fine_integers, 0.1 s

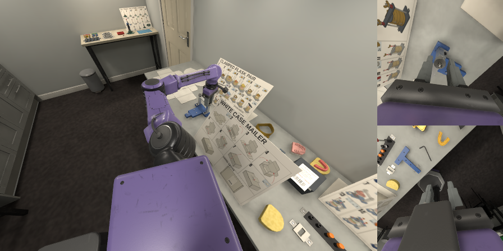R 401 -402 352, 1 0 -100, -29 -96 0, 35. L 351 651 115, 0 0 -100, -83 -56 0, 35. Base. Head 76 52. Camera 69 73 673, 15 60 -79, 97 -25 0
40127,-40224,35174,-31061,4562,-105,3528,35130,65094,11474,27696,-14798,21,3455,0,0,0,13207,9050

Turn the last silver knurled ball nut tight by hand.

40130,-40230,35167,-31060,4560,-103,3528,35137,65102,11459,28374,-13452,21,0,-3,0,2,13201,9050
